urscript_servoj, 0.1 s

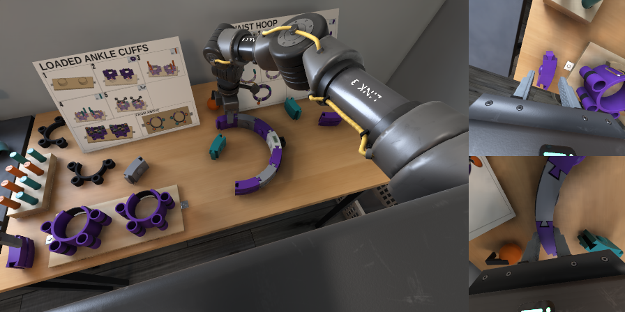R joints 84 1 -120 41 -65 18 50, 653 -150 50, 0 0 -100, -100 8 0, 27. L joints 99 75 -125 114 -64 -8 -45, 364 501 79, 0 0 -100, 16 -99 0, 47. Torso joints 743. Head -16 58. Camera 116 -18 665, 51 -14 -85, -27 -96 0
servoj([1.4690, 0.0209, -2.0862, 0.7135, -1.1371, 0.3080, 0.8735]) # right
rq_move(193) # right
servoj([1.7201, 1.3121, -2.1868, 1.9834, -1.1202, -0.1463, -0.7833]) # left
rq_move(145) # left
set_torso([0.743])
set_head([-0.2732, 1.0133])

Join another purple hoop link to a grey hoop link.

servoj([1.4669, 0.0185, -2.0883, 0.7085, -1.1357, 0.3098, 0.8722]) # right
rq_move(144) # right
servoj([1.7201, 1.3111, -2.1866, 1.9824, -1.1206, -0.1453, -0.7833]) # left
set_head([-0.2741, 1.0121])
